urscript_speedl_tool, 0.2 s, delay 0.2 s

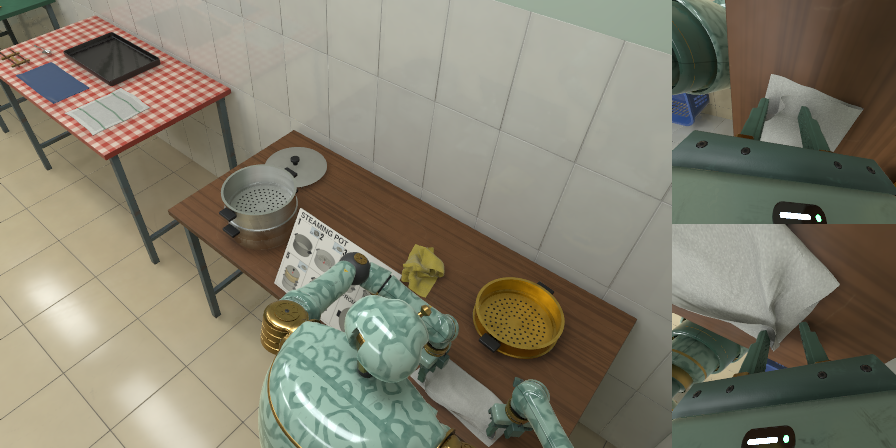R 435 1441 582, -18 98 -2, 98 18 -3, 42. L 256 1434 759, -9 99 -11, 69 15 70, 42. Base. Camera 1462, -1 72 69, 100 1 0

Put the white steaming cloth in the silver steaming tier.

speedl(in_tool([-0.030, -0.026, 0.003, 0.01, 0.01, -0.01]), a=5) # right
rq_move(179) # right
speedl(in_tool([0.001, -0.033, 0.009, 0.00, 0.00, 0.00]), a=5) # left
rq_move(179) # left
set_base([0.000, 0.000, 0.00])
